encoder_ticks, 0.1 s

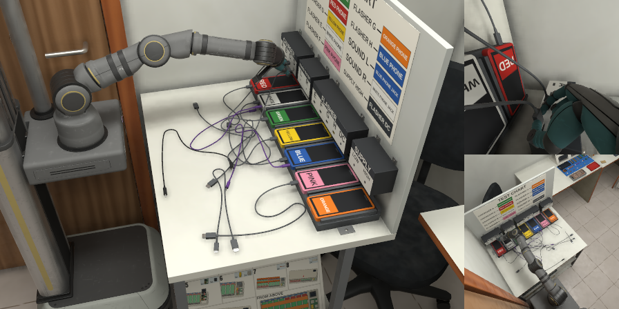R joints -9 65 -30 40 -96 -58 48, 735 94 923, 65 3 -76, 5 100 8, 5, tips 15 26 91, 16 50 92, 6 38 52. Torso joints 487. Base. Camera 253 -1234 1760, 16 74 -65, 97 -22 -1
1948,2786,1712,2506,951,1386,2594,5,15,26,91,16,50,92,6,38,52,487,0,0,2048

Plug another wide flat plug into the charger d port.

1954,2798,1709,2479,948,1382,2609,0,16,34,87,17,42,87,6,37,53,487,0,0,2048
